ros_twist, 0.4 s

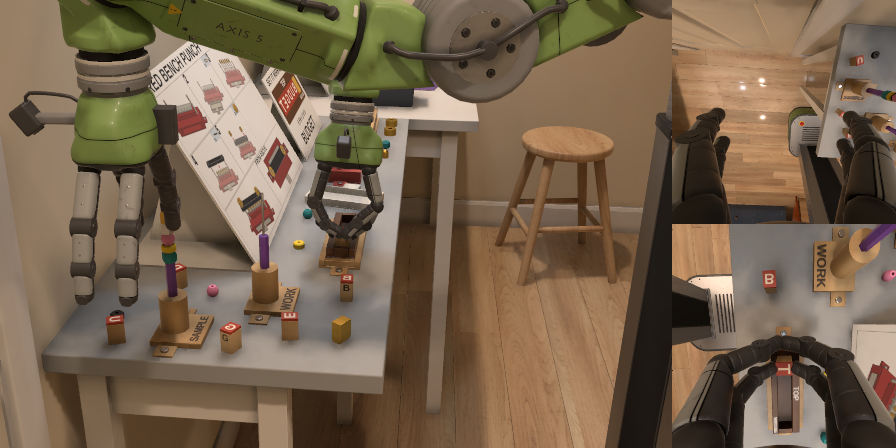R 344 -108 54, 6 25 -97, 100 -2 5, 0, tips 18 -7 141, 18 3 139, -18 14 145, -18 -15 145. L 508 288 207, 0 0 -100, 0 -100 0, 126, tips 18 74 147, 18 -74 147, -18 -74 147, -18 74 147. Base. Camera 275 968 542, 7 -91 -40, -100 -7 0

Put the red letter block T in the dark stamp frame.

right_twist: {linear: {x: 0.003, y: 0.006, z: -0.010}, angular: {x: 0.01, y: 0.10, z: 0.00}}
right_gripper: {position: 0.000}
right_thumb: {thumb_x: 0.000, thumb_y: -0.051, thumb_z: 0.031}
right_index: {index_x: 0.000, index_y: 0.067, index_z: 0.052}
right_middle: {middle_x: 0.000, middle_y: 0.060, middle_z: 0.053}
right_ring: {ring_x: 0.000, ring_y: -0.059, ring_z: 0.053}
left_twist: {linear: {x: 0.000, y: 0.000, z: 0.000}, angular: {x: 0.00, y: 0.00, z: 0.00}}
left_gripper: {position: 0.126}
left_thumb: {thumb_x: 0.000, thumb_y: 0.000, thumb_z: 0.000}
left_index: {index_x: 0.000, index_y: 0.000, index_z: 0.000}
left_middle: {middle_x: 0.000, middle_y: 0.000, middle_z: 0.000}
left_ring: {ring_x: 0.000, ring_y: 0.000, ring_z: 0.000}
cmd_vel: {linear: {x: 0.000, y: 0.000}, angular: {z: 0.000}}
